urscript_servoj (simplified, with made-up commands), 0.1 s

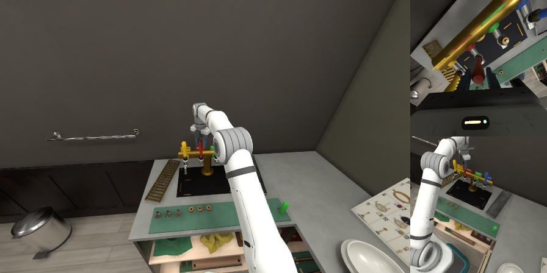R joints -24 46 54 0 80 45, 688 278 320, 0 0 -100, -36 -93 0, 34. Torso joints 552. Base. Camera 13 162 806, 84 11 -53, 13 -99 0
servoj([-0.4164, 0.8091, 0.9375, 0.0001, 1.3926, 0.7805])
rq_move(175)
set_torso([0.552])
set_base([0.000, 0.000, 0.0000])

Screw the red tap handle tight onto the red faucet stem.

servoj([-0.4158, 0.8097, 0.9368, 0.0013, 1.3930, 0.2738])
